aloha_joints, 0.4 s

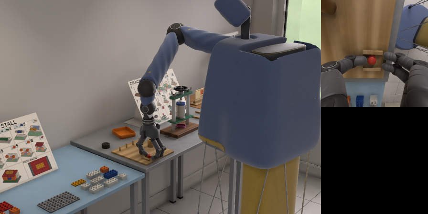R joints 99 -7 -117 114 -60 0 19, 458 200 755, -5 -1 -100, -99 -15 6, 39, tips 0 -31 158, 15 31 160, -15 31 160. Torso joints 650. Base. Camera -1339 1729 1815, 71 -63 -32, -66 -75 0
[1.720, -0.114, -2.040, 1.986, -1.055, -0.001, 0.333, 0.26, 0.000, -0.031, 0.158, 0.015, 0.031, 0.160, -0.015, 0.031, 0.160, 0.650, 0.000, 0.000, 0.000]

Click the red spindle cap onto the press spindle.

[1.721, -0.122, -2.037, 1.998, -1.057, -0.006, 0.352, 0.21, 0.000, -0.026, 0.157, 0.015, 0.026, 0.159, -0.015, 0.026, 0.159, 0.650, 0.000, 0.000, 0.000]
